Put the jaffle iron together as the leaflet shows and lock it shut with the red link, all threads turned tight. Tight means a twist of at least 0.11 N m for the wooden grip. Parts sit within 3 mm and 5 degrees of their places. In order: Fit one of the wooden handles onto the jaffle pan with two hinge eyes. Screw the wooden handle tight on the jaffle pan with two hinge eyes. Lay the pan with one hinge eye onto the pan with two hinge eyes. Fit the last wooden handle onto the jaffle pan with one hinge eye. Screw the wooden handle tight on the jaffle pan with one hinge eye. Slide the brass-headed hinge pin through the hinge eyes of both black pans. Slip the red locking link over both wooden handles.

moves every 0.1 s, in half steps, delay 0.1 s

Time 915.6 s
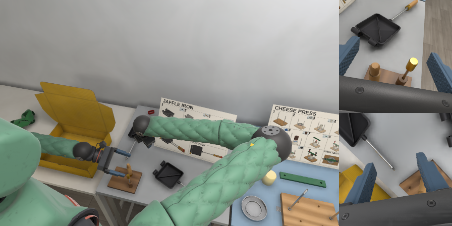C546 R466737429495594533567528431059e575644357 L446744400592537490488502401100e272703415

R436570557508464471500e399522600 L479496505
R437574556506462470500e391520597
R445570552505466472500e396522583
R451568546506470475500e406528569 L502498494498500499500
R463550535505476479500e423522551
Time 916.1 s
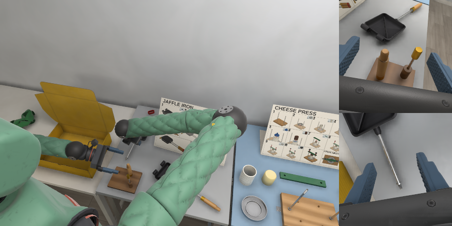C546 R447759446509592539592508461059e544650386 L439744403594535493492502400100e265698411

R478534521502484487500e448518532 L502498494500500500500
R489516512503490492500
hold
hold
L501498496
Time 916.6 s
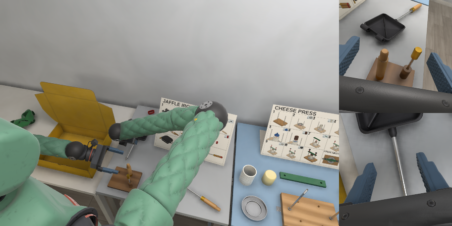C546 R443766451513590542596500471059e538651390 L439744403594534493492501400100e265699411

hold
hold
hold
R502496497 L505498493
R503496495
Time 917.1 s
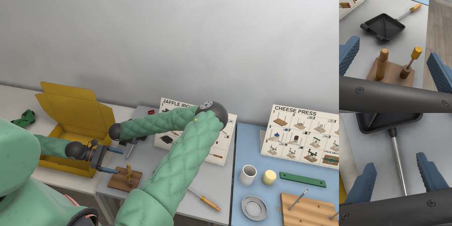C546 R443766451513590542596500471059e538652390 L439744403594534493492501400100e265699411

hold
hold
hold
R500504500500500500469
R500512503
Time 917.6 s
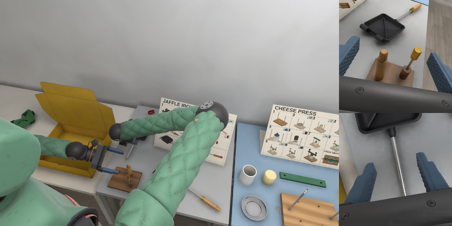C546 R443766451513590542596500471054e538652390 L440744402594534493492501400100e266699410

R503526507
R505538511e487532505
R507546515499500502500e484536506
R506544519e484532506
R507540517
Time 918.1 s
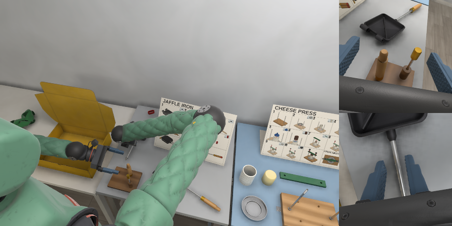C546 R444776455512590541596500471028e536658391 L440744403594534493492501400100e266699410

R505532511
R504516505
R503506502
R501500498
R500498497
